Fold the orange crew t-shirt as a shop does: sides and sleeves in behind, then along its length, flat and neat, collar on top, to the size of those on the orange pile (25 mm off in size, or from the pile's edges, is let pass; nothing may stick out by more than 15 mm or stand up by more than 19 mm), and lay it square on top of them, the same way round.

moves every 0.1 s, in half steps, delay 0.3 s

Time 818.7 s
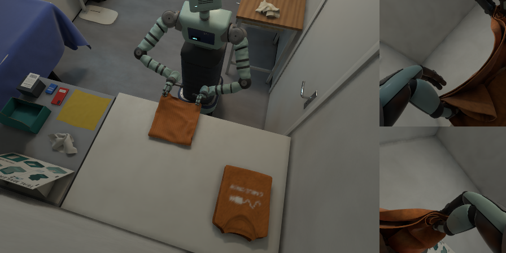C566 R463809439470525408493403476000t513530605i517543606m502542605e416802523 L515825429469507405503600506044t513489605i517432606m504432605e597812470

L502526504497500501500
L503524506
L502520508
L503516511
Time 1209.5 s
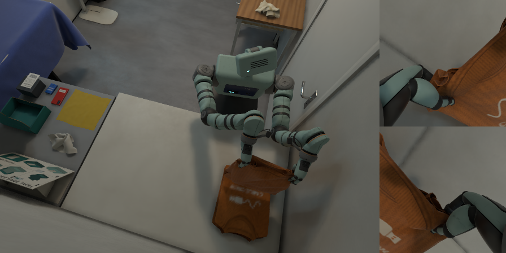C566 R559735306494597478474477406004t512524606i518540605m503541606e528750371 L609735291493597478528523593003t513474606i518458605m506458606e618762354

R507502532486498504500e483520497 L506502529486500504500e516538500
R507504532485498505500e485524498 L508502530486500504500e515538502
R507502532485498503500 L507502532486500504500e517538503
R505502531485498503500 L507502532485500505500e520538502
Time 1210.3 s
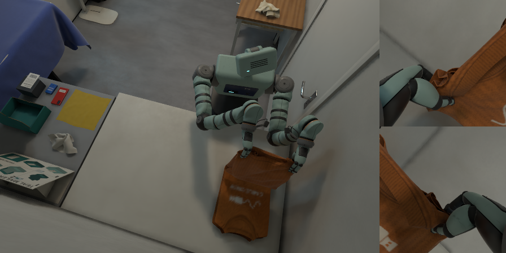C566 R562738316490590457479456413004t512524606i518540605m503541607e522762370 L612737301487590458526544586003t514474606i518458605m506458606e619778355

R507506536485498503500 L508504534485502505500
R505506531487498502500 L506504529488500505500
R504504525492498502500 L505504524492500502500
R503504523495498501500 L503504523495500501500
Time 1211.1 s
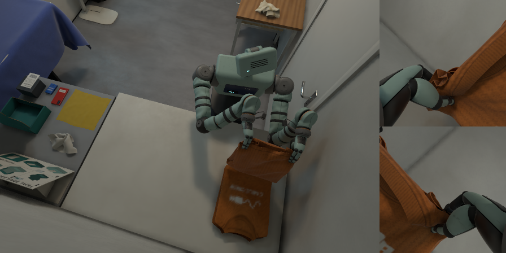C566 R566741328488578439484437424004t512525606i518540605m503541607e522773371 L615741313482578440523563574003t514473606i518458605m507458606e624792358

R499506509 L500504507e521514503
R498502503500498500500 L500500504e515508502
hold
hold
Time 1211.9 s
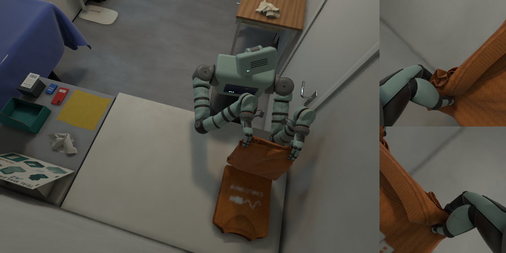C566 R567744331490577436488436424004t512525606i518540605m503541607e520776371 L617744316481577439522564573003t514473606i518458605m507458606e629796359

L499496502
hold
hold
hold
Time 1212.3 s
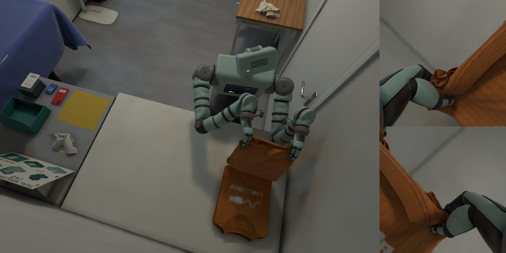C566 R567744331490577436488436424004t512525606i518540605m503541607e521776371 L617744316481577439522564574003t514473606i518458605m507458606e629796359

hold
hold
hold
hold
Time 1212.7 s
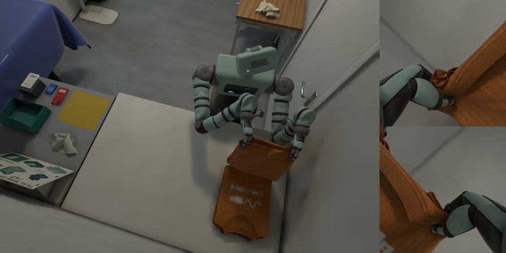C566 R567744331490577436488436424004t512525606i518540605m503541607e521776371 L617744315481577439522564574003t514473606i518458605m507458606e629796359

R498496499500498500500 L497496498497500501500
R498498492 L496498495
R496502491 L495504493
R495506493498498499500 L495506493
R496510495 L498508496
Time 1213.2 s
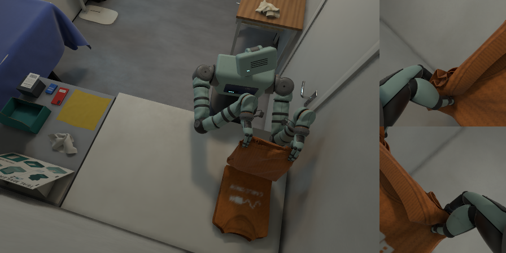C566 R567744330491577437489436424004t513525606i518540605m503541607e520775371 L616744315481576438522565573003t514473606i518458605m507458606e630797360

R497510498500498500500 L498510496
R494512494 L497512494
R493514489500498500500 L495514488
R493512484503498499500 L493512484501500498500
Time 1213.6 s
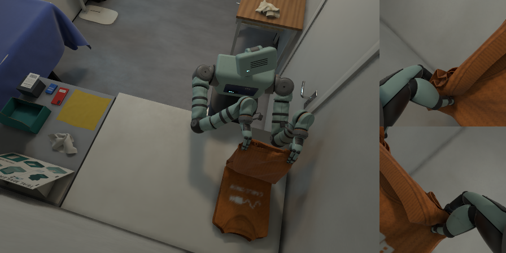C566 R566747328491576436490435424004t513525606i518540605m503541607e515774371 L616746313481576438522565573003t514473606i518458605m507458606e631799360

R492512482 L492512482503500499500
R492512482503500499500 L492512482504500500500
R493512480505498499500 L493512480505500499500
R491514476505498499500 L491514476505500499500
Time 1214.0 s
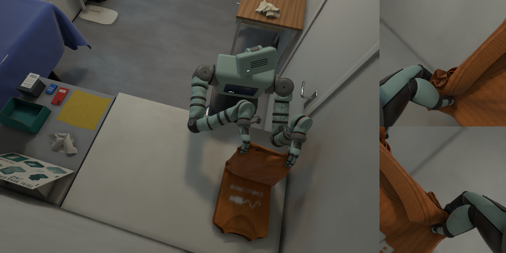C566 R565750324492577437490437423004t513525606i518540605m503541607e511774372 L614750309482577439523564574003t514473606i518458605m507458606e633802362

R489520471507500500500 L489520471506500497500
R490524469510500499500 L488522468506500497500
R490522469508498498500 L488522468508500498500
R490520473505498499500 L490522473507500500500
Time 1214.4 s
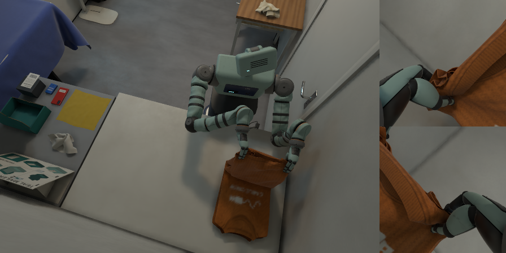C566 R563754319493579440490439421004t513525606i518540605m503541607e507774372 L613753304482579442523561576003t514473606i518458605m507458606e634803362

R490518478505500499500 L491518479505500499500
R491518479505500499500 L493518480504500498500
R491520479505498499500e487496502 L493518480504500498500
R491520479505498499500 L491518479505500499500
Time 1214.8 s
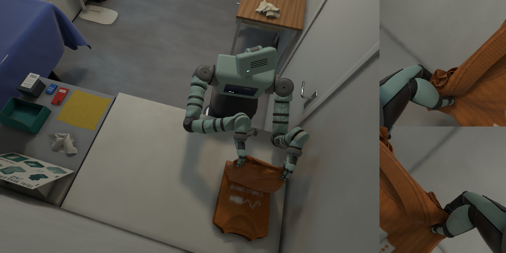C566 R561760311494584445490445417004t513524606i518540605m503541607e505774373 L610760296484584447524555580003t513474606i518458605m507458606e634803363

R491518479505500499500 L492518477505500499500
R493518480505500499500 L492518477505500499500
R493518480504498500500 L491518479505500499500
R491520476504500500500 L491520479505500499500
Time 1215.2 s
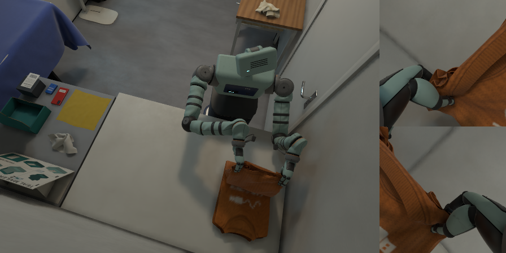C566 R560765306494586449490448415004t513524606i518540605m503541607e503774373 L609765291485586451525552582003t513474606i518458605m507458606e635803363

R489524475505500499500 L491524476
R491526476507498500500 L492524474505500499500
R492524474507500500500 L492524474505500499500
R492524474505500499500 L492524474505500499500
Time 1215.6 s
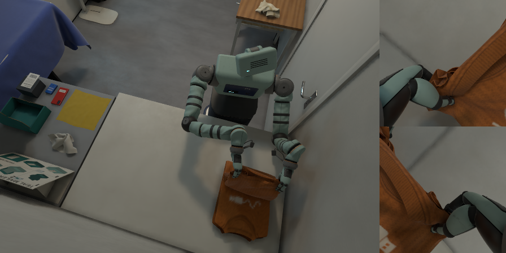C566 R558771300495588453490453412004t513524606i518540605m503541607e503775373 L607771285486588455526547584003t513474606i518458605m507458606e635803362

R492524474505500499500 L492524474505500499500
R490524473505500499500 L490524473505500499500
R489524475505498499500 L489524475505500499500
R491524476504498500500 L491524476504500498500
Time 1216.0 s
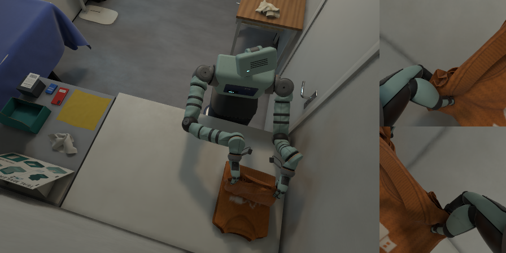C566 R556777295495590457490457410004t513524606i518540605m503541607e503775373 L605777279487590459526543586003t513474606i518458605m507458606e635802362

R491526476504500500500 L492524474504500498500
R492526474504500498500 L492524474504500500500
R492524474504500498500 L491524476504500500500
R491524476504500500500 L491524476504500498500
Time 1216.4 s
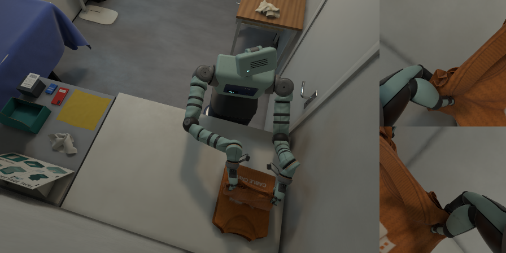C566 R554784287496592462490462408004t513524606i518540605m503541607e504776373 L603784272489592463527539588003t513474606i518458605m506458606e635800361

R491526476504500500500 L493526475504500498500
R491526476503498499500 L493526475503500499500
R491524476503498499500 L491524476503500499500
R492522477505500499500 L491522476505500499500
